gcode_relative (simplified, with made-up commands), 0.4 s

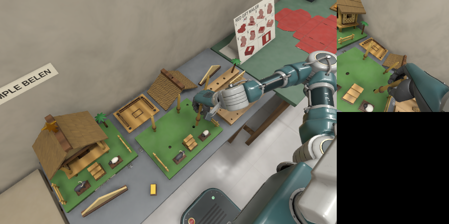R 435 -164 218, 0 -1 -100, 100 -1 0, 5, tips 15 37 124, 24 56 125, 6 59 125, -10 41 57, -21 38 54. Base. Camera 213 198 897, 39 -33 -86, -67 -74 -2

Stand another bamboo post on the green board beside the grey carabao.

G91 G1 X7.5 Y88.7 Z-7.7 A0.0 B0.0 C0.0 S0.0
